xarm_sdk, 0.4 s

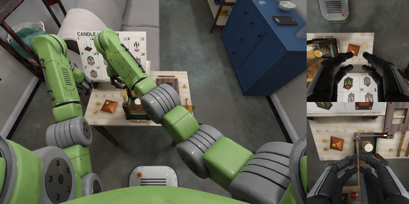R 542 163 1080, 0 -3 -100, -1 -100 3, 0, tips 19 -6 146, 18 8 147, -18 8 146, -18 -6 146. L 493 349 1098, 0 0 -100, 5 100 0, 21, tips 18 19 147, 18 -18 146, -18 -19 147, -18 19 147. Base. Camera 101 2 1655, 50 0 -87, 0 -100 0
right.set_servo_cartesian([542.2, 162.6, 1080.2, 178.5, 0.1, -0.7])
right.set_gripper_position(0)
right.move_thumb(18.5, -6.3, 146.4)
right.move_index(18.4, 8.0, 146.9)
right.move_middle(-18.4, 8.0, 146.5)
right.move_ring(-18.4, -6.4, 146.4)
left.set_servo_cartesian([492.6, 348.5, 1097.6, 179.8, 0.0, 177.1])
left.set_gripper_position(143)
left.move_thumb(18.4, 18.8, 146.8)
left.move_index(18.4, -18.5, 146.1)
left.move_middle(-18.4, -19.4, 147.0)
left.move_ring(-18.4, 18.7, 146.6)
base.move(0.0, 0.0, 0.0)

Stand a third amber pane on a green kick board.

right.set_servo_cartesian([542.1, 161.9, 1064.6, 178.5, 0.1, -0.7])
right.move_thumb(18.5, 7.3, 139.8)
right.move_index(18.4, -12.3, 136.6)
right.move_middle(-18.4, -10.7, 137.3)
right.move_ring(-18.4, 12.6, 136.4)
left.set_servo_cartesian([493.0, 348.7, 1097.4, 179.7, 0.0, 177.1])
left.set_gripper_position(144)
left.move_thumb(18.4, 19.1, 146.0)
left.move_index(18.4, -18.4, 146.2)
left.move_middle(-18.4, -19.3, 147.0)
left.move_ring(-18.4, 18.9, 147.2)
base.move(0.1, 0.1, 0.0)
